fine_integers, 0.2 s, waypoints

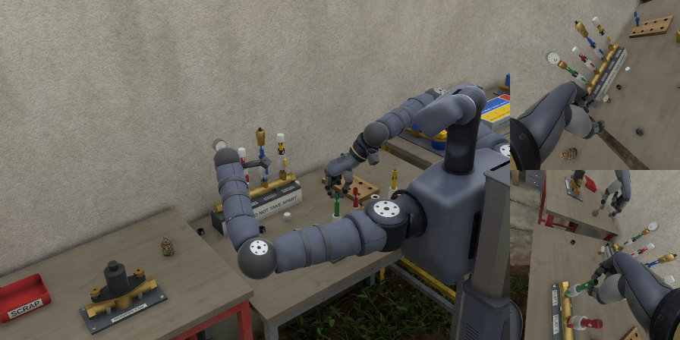R 381 120 223, 2 3 -100, 57 82 4, 4, tips 15 35 124, 16 62 125, 7 46 63, -10 43 56, -22 41 51. L 500 393 253, 0 0 -100, -87 50 0, 16, tips 15 -25 124, 15 -69 125, 6 -43 74, -10 -40 66, -21 -39 60. Base. Camera -756 1034 1173, 75 -42 -50, -53 -85 -8
38130,12013,22283,9306,29860,609,422,1525,3464,12407,1566,6213,12528,690,4559,6263,-991,4340,5578,-2157,4132,5092,50049,39344,25320,15698,-27190,16,1624,1512,-2498,12393,1524,-6901,12511,620,-4343,7393,-977,-3978,6591,-2146,-3876,5959,0,0,0

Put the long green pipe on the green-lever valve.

38139,12037,22265,9308,29876,608,828,1526,3112,12406,1566,6560,12523,687,4523,6298,-1004,4370,5553,-2117,4131,5094,50038,39342,25330,15698,-27192,16,1629,1524,-2478,12396,1511,-6879,12505,662,-4346,7417,-981,-3974,6582,-2125,-3871,5967,7,0,4
